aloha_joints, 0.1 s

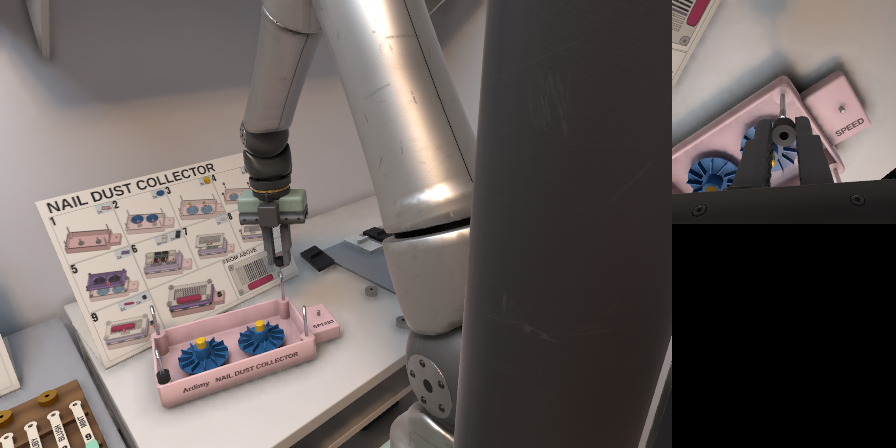R joints 10 24 -3 110 1 47 31, 503 -104 135, -1 0 -100, -71 -70 1, 17. Torso joints 497. Base. Camera -109 265 492, 71 -59 -39, -65 -76 -5
[0.174, 0.418, -0.054, 1.914, 0.024, 0.816, 0.548, 0.15, 0.497, 0.000, 0.000, 0.000]

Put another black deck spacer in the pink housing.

[0.175, 0.422, -0.053, 1.920, 0.026, 0.803, 0.547, 0.00, 0.497, 0.000, 0.000, 0.000]
